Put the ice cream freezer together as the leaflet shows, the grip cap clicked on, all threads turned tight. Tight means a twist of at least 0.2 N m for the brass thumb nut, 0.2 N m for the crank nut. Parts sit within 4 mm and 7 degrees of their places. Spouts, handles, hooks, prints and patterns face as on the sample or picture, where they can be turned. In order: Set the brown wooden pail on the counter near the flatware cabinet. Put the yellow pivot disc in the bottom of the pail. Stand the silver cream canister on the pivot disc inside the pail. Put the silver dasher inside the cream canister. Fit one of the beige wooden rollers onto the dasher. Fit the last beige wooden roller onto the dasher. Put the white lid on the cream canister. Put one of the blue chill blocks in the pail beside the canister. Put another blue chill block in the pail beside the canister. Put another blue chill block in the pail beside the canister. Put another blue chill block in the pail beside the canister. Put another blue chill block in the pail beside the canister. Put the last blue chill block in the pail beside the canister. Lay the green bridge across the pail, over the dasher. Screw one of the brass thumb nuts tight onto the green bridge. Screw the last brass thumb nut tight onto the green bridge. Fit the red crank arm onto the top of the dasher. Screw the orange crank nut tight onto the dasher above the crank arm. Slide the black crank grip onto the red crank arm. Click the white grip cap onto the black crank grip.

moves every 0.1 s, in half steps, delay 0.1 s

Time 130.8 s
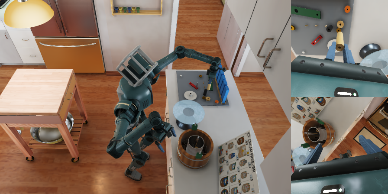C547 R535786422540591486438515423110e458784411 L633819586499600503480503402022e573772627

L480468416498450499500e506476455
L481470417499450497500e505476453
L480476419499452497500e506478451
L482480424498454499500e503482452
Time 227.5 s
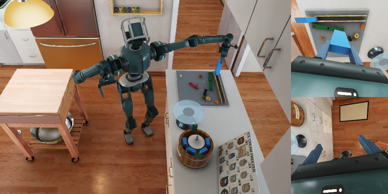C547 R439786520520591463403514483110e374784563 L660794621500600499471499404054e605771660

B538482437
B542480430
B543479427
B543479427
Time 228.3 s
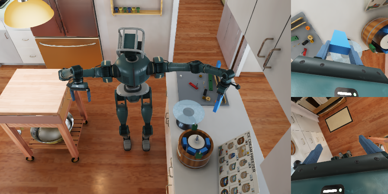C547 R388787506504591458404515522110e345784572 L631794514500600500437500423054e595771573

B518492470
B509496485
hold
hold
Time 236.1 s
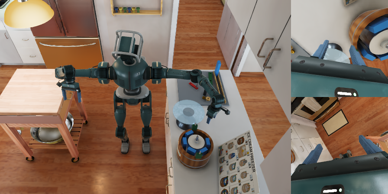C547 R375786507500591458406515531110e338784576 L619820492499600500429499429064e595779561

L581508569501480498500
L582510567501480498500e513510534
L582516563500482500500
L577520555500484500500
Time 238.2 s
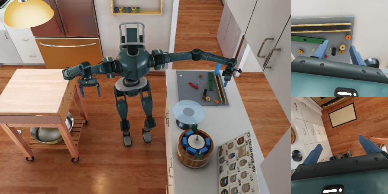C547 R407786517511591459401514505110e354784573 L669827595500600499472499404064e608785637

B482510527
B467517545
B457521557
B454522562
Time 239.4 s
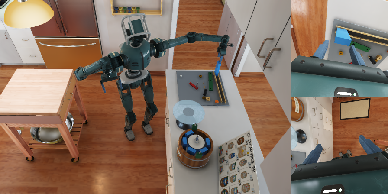C547 R443787532521591464403515480110e377784574 L676827674500600500497500400064e606785701

hold
hold
hold
hold
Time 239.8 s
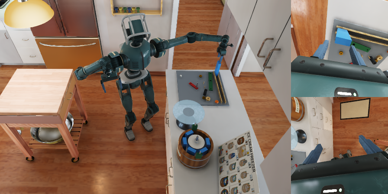C547 R443787532521591464403515480110e377784574 L676827675500600500497500400064e606785701

L503496495
L505494487500500500497
L506504485498502499500
L504516489
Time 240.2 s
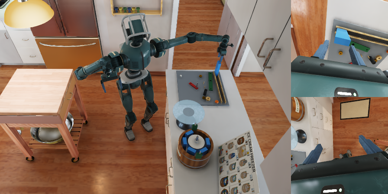C547 R443786533521591464403515480110e377784574 L676826674500600500497500400061e607784700

L503516495
hold
hold
hold
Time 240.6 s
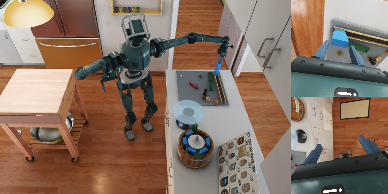C547 R443787533521591464403515480110e377784574 L677829672500600499496499400061e607785699

hold
hold
hold
L501500498
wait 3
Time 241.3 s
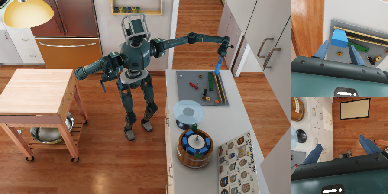C547 R443787532521591464403515480110e377784574 L677829672500600499496499400061e607785698

L500510500499500502500
L500522500
L500534500
L497540501
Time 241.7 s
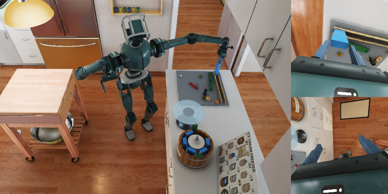C547 R443787532521591464403515480110e377784574 L677832672500600499496499400061e607786698

L499536502
L500524500
hold
L500502500
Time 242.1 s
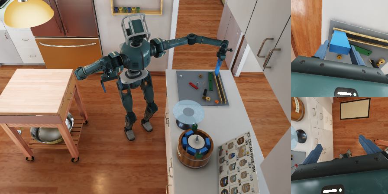C547 R443787533521591464403515480110e377784574 L677839672500600499496499400061e607788700

L500500500500500500487
hold
L500500500
hold
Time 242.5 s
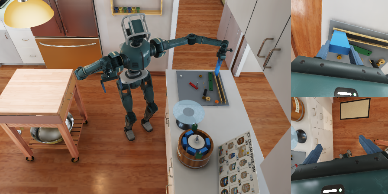C547 R443787533521591464403515480110e377784574 L677839672500600499496499400054e607788700

hold
L500500500500500500493
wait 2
L500486500
L498468499
L493438487500508500500
L487418474500518500500
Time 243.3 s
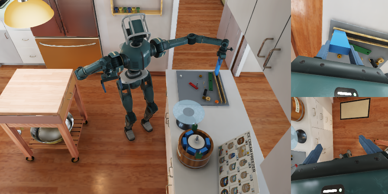C547 R444786533521591464403515480110e377784574 L677834672499600499496499400054e607788700

L476418457500530500500
L466426441500540500500
L463438434500546500500
L461448433500548500500
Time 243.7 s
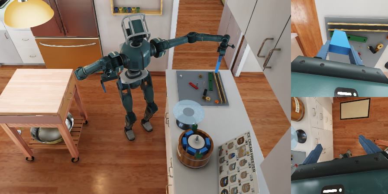C547 R443786533521591464403515480110e377784574 L671818662500600499471499404054e607782697

L462456436500548500500
L461458433500548500500
L461460433500546500500
L461462433500548500500
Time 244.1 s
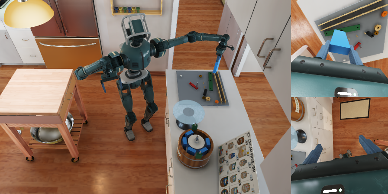C547 R443786533521591464403515480110e377784574 L662808648500600500439500421054e606778693

L463464434500548500500e494474469
L462466436500546500500e493474467
L462464436500546500500e492476461
L461464433500548500500e492478457
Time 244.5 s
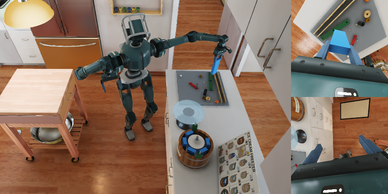C547 R443787533521591464403515480110e377783574 L654801634500600500416500446054e605773686

L461466433500546500500e490478456
L466472441500542500500e489480458
L475480454499534502500e490486465
L482486470500522500500
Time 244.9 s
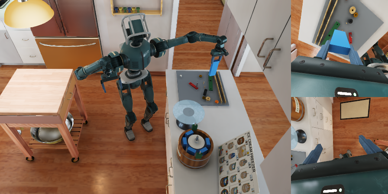C547 R443787532521591464403515480110e377784574 L646794621500600500403500477054e603768676

L492494486500510500500
hold
hold
B501500499
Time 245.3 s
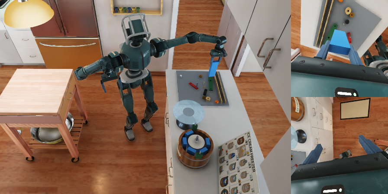C547 R443787533521591464403515480110e377784574 L645794618500600500401500484054e602767673

B506498496
L498498499 B514493491
B525488484
B535484476
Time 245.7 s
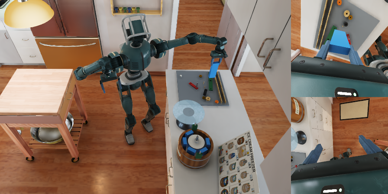C547 R442786530521591463403514481110e376784572 L644794611500600499401499486054e603767669

B544480470
B550476466
B555474463
B558472460
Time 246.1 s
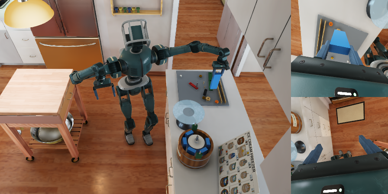C547 R431786511517591461402514491110e370784561 L640794574499600500400499495054e604767638

B559471459
B560471459
B557473461
B554474463
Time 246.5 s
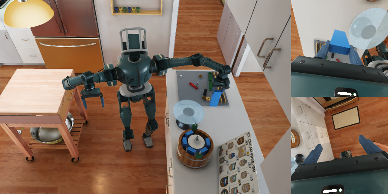C547 R414787489512591460401515503110e360784547 L629794526500600500400500507054e602767595

B548477466
B542480471
B533485478
B523489484
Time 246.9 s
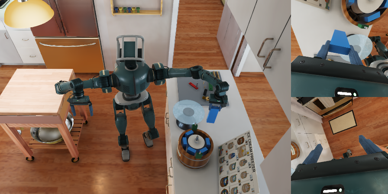C547 R398787474509591459402515512110e350784536 L616794489500600500401500517054e595767559

B512495491
hold
hold
hold
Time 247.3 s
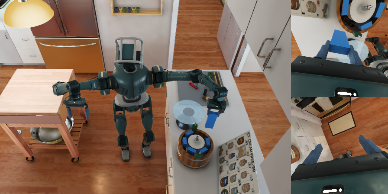C547 R395787471508591459402515514110e347784532 L613794481500600500402500519054e593767548

hold
hold
hold
hold
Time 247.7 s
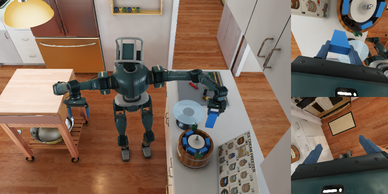C547 R395787471507591459402515514110e347784533 L613794482500600500402500519054e593767548

L493492496500504500500
L485486490500510500500
L468488480500522500500
L453496470500532500500
L446504466500536500500
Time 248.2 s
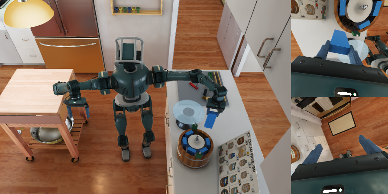C547 R395787471507591459402515514110e347784533 L610792480499600500404500527054e591766546

L446510466500534500500
L462510474497526501500
L476510485499516502500
L489504494500508500500
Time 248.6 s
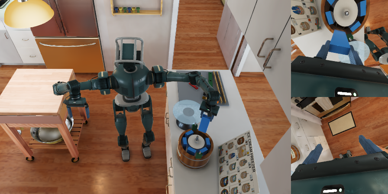C547 R395787471507591459402515514110e347784533 L599794473500600500413500549054e589767542

hold
hold
hold
hold
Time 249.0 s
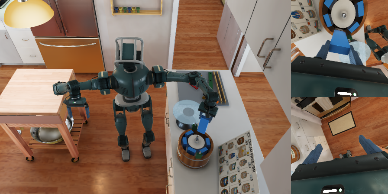C547 R395787471507591459402515514110e347784533 L598795472500600500415500552054e589767542

hold
L501498503
hold
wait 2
L498514499
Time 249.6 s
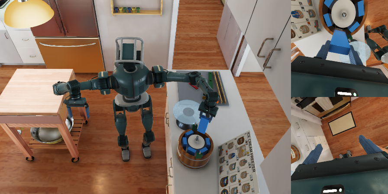C547 R395787471507591459402515514110e347784533 L598795472500600500415500552054e589767542

L496534498
L498562499e518520512
L500580500e521526516
L499592502e524534515
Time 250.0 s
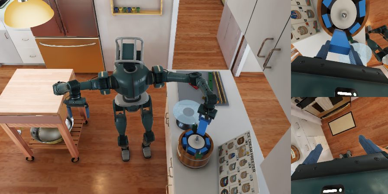C547 R395787471507591459402515514110e347784533 L598802472500600500415500552054e591770543

L499592502e521536511
L500574500e514528508
L500554500e510520503
L500532500
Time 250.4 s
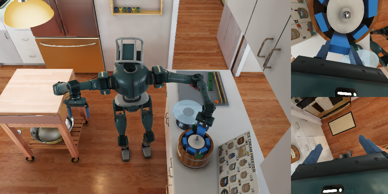C547 R395787471507591459402515514110e347784532 L598821472500600500415500552054e596777546

L499522502
L499522502
L500528500
L500540500
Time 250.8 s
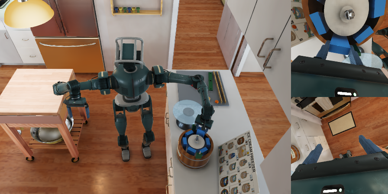C547 R395787471507591459402515514110e347784533 L598828472500600500415500552054e597780547

L500546500
L500538500
L499522502
L499508502
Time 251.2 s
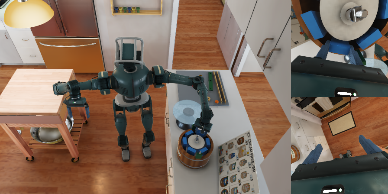C547 R395787471507591459402515514110e347784533 L598837472499600500415500552054e598783547

hold
L500500500
hold
L500502500503500499510
hold
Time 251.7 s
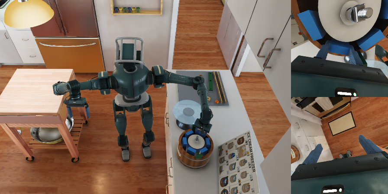C547 R395787471507591459402515514110e347784533 L598838472499600500415500552054e598784547

L500502500500500500500
L500500500
hold
hold
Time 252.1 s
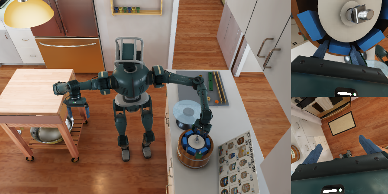C547 R395787471507591459402515514110e347784533 L598838472500600500415500552064e598784547

L500486500
L504470500
L517448498499502502500e493478496
L533436498
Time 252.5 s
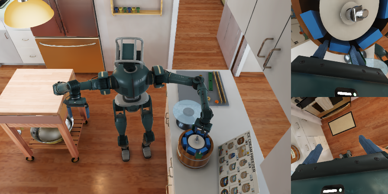C547 R395787471507591459402515514110e347784533 L598835472500600500415500552064e598783547

L558452502496504503500
L579486514496506503500
L582522533496506503500
L569540549494506503500
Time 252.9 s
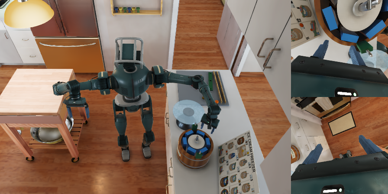C547 R395787471508591459402515514110e347784532 L609826473498600498416499555064e597781547

L551546562494506503500
L535544565496506503500e530520571
L518534551497504501500e520514556
L507524533497502501500
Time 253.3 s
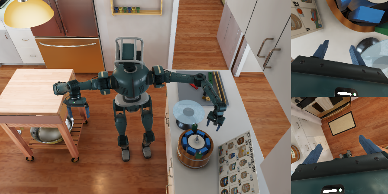C547 R395786471507591459402515514110e347783533 L621835484495600495419499558064e603786560

L501512514
hold
hold
B499500501
B495502508
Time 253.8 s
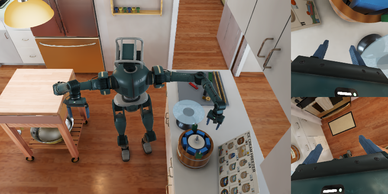C547 R395786471507591459402515514110e347784532 L622838489495600493419500559064e605788565

B486506521
B477509535
B467512549
B461514559
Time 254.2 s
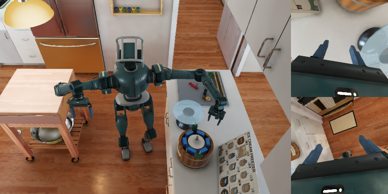C547 R402787472510591459401515509110e351784531 L629838503495600493416499554064e607788578

B455516568
L501498503 B452516572
B451516573
B453516572
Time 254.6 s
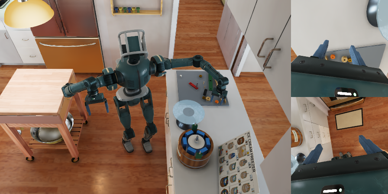C547 R428787481517591462402514489110e366784528 L644838555496600492407499537064e608788624

B457515566
B462513558
B469511547
B478508534
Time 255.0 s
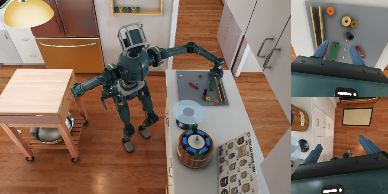C547 R452786494525591466406514470110e382784528 L649838610498600491402499518064e600788670

B488505519
hold
hold
hold
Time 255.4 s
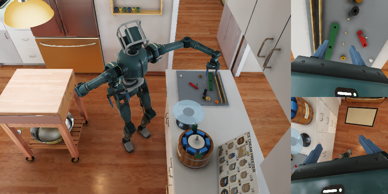C547 R459786500527591468408514464110e387784529 L648838629499600491401500511064e595788686

hold
hold
hold
hold
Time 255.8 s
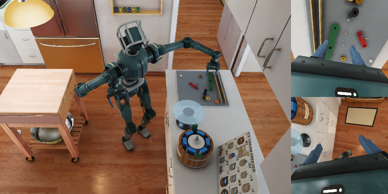C547 R459786500527591468408515464110e387784529 L648838628499600492401500511064e595788685

L505506507
L512514520497502501500
L519534531496504500500
L524556540496504500484
